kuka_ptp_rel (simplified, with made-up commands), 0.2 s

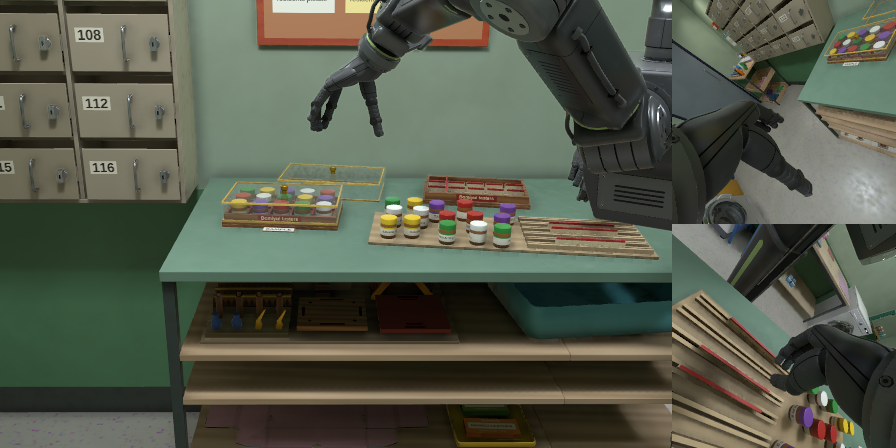R joints 70 120 -96 132 118 -64 -115, 209 -380 116, 21 -4 -98, -30 95 -10, 13, tips 13 27 104, 19 52 105, 5 53 105, -8 34 55, -18 33 50. L joints -15 129 30 124 95 -55 59, 462 236 349, 0 0 -100, -100 0 0, 81, tips 13 10 103, 18 -89 104, 3 -90 105, -11 -90 102, -24 -88 86. Torso joints 740. Base. Camera -62 1192 581, 47 -82 -34, -87 -50 1

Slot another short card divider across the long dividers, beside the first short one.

R: PTP_REL {A1 0.22, A2 2.81, A3 -1.52, A4 3.61, A5 1.45, A6 -0.86, A7 -2.97}
R: GRIP(13.1)
L: PTP_REL {A1 0.06, A2 0.02, A3 0.06, A4 -0.05, A5 0.13, A6 -0.07, A7 -0.08}
